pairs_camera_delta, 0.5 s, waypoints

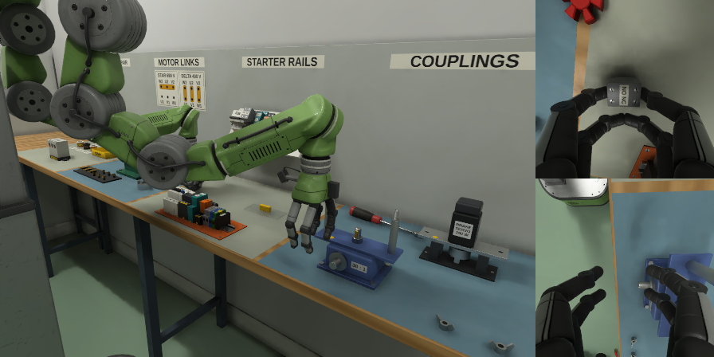R 93 127 728, -2 95 30, 62 -23 75, 56, tips 18 -36 147, 18 36 147, -18 36 146, -18 -36 146. L -288 24 1278, -1 95 31, 91 14 -40, 35, tips 19 24 146, 18 -27 146, -18 -5 138, -18 5 138. Base. Camera 439, 1 -95 -30

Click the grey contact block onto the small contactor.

R: position x=+0 y=+0 z=+0 rotation rx=-0.3 ry=+0.2 rz=-0.3 grip=-1 thumb thumb_x=+0 thumb_y=-1 thumb_z=+0 index index_x=+0 index_y=+0 index_z=+0 middle middle_x=+0 middle_y=+0 middle_z=+0 ring ring_x=+0 ring_y=+0 ring_z=+0 | L: position x=+18 y=-25 z=-67 rotation rx=-0.1 ry=-14.6 rz=-4.7 grip=-14 thumb thumb_x=+0 thumb_y=-41 thumb_z=-24 index index_x=+0 index_y=+56 index_z=-38 middle middle_x=+0 middle_y=+31 middle_z=-22 ring ring_x=+0 ring_y=-32 ring_z=-22 | base forward=+1 left=-1 turn_left=+0.0
